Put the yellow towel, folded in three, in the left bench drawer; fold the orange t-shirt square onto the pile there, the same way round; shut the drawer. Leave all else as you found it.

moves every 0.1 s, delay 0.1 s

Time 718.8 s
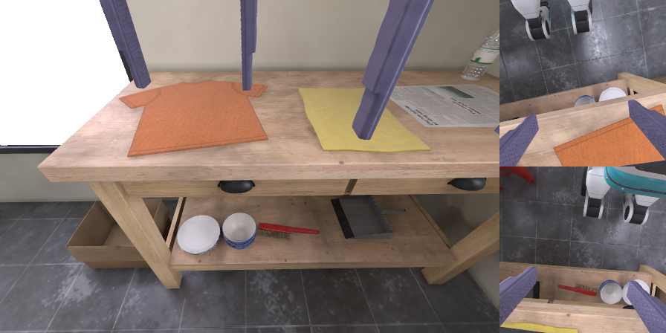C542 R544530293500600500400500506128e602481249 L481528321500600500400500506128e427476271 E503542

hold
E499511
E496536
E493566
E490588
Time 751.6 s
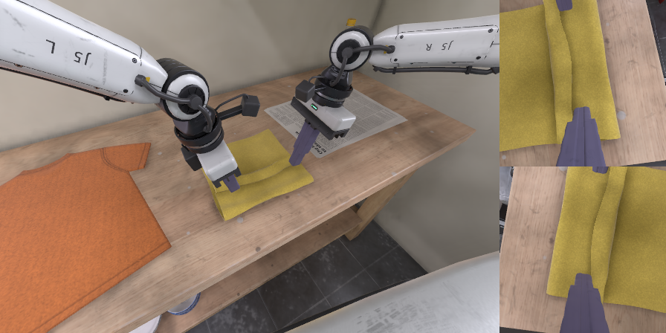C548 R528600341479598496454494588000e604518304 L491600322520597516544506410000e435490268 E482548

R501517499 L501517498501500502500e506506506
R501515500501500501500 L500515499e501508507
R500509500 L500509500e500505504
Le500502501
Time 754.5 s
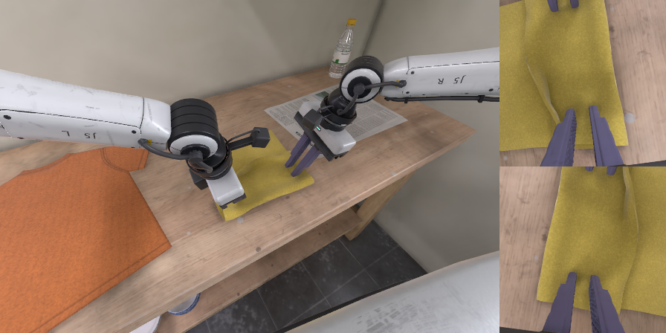C548 R528607342472596509454478586019e610523300 L490607323513595529543521412020e418514277 E482548

R499501503503500502506 L498500503503500502506
R498501503 L498500504502500501500
R498501503501500500506 L498501504501500501506
R498501504 L497500504501500501500
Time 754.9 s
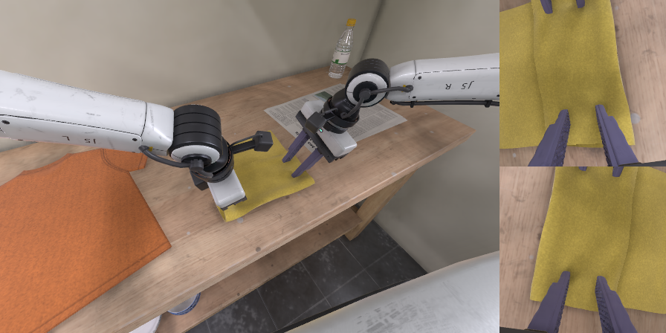C548 R527606343469594515455472585042e612524299 L490606324510593536542529414043e418513277 E482548

R499501503501500500506 L497501503501500500506
R499501504500500500500 L497501504499500500500
R498502504498500499507 L497501504498500500506
R498502505497500499500 L497502505497500499500
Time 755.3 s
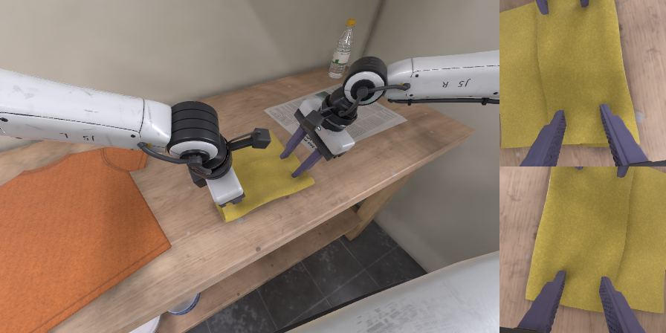C548 R526605345469594515455472585055e611523299 L489605326510593535542528414055e418513277 E482548

R499502503497500499500 L498502504497500498500
R499502502
hold
hold
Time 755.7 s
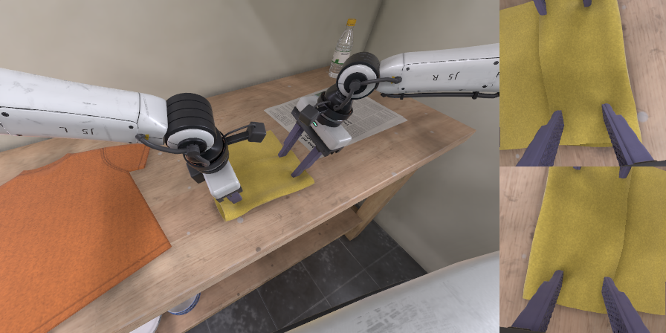C548 R526606345470595511455476586055e609523301 L489606326512594532542524413055e417514277 E482548

R500498502500500500500 L499498501
R499495502499500500500 L499494501499500500500
R499492502 L499492502499500499500
R499490502499500499500 L499491503499500499500
R498491504 L498491504499500499500
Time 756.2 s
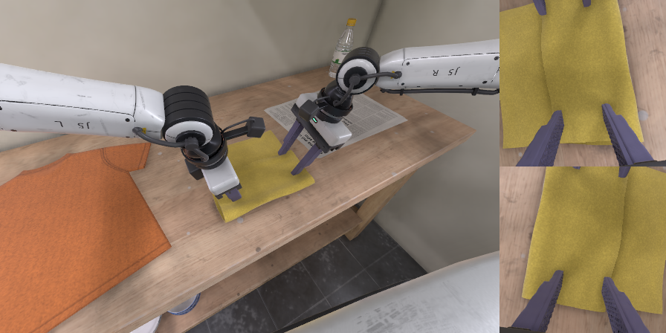C548 R525604346471595510455477586055e608522301 L488603327513594531542523412055e416514276 E482548

R497493506498500499497 L497493506498500498497
R495497510497499499500 L495497510497501498500
R493500515496499498500 L493500514497502497500
R490501524495500498500 L489501522496502496500
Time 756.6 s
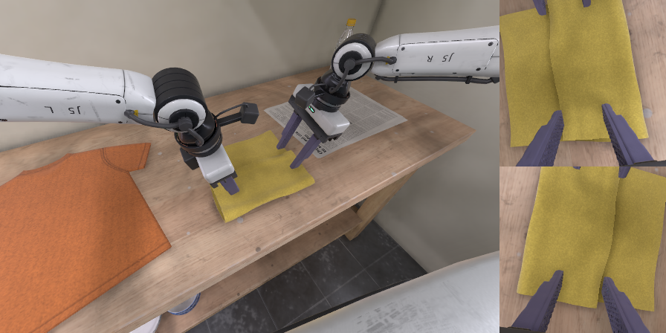C548 R524601348472596508454479586055e605521304 L487601329515595529542520412055e414515276 E482548

R486501532494500498500 L484500531496501495500
R484501538494500498494 L481501537495501495494
R482501539495499498490e451505523 L480502538495502495491
R484502535495499498500e451506518 L483502533496502495500
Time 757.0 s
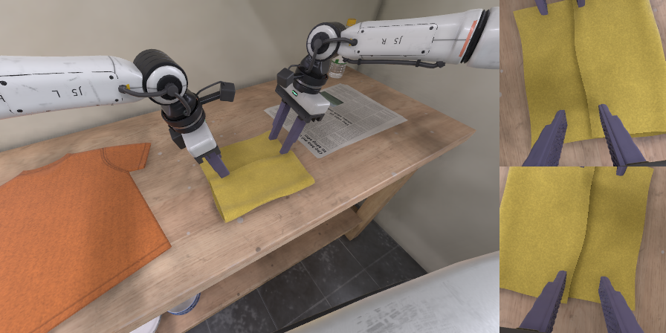C548 R519601362475597498453490588046e590522313 L480601342522595521541510409046e412523277 E482548

R488502528495500498500 L486501526497501496500
R493502518497501498500 L491502517498501497500
R497503510499500499500 L496504509498501498500
R499506506500500499500 L498506505
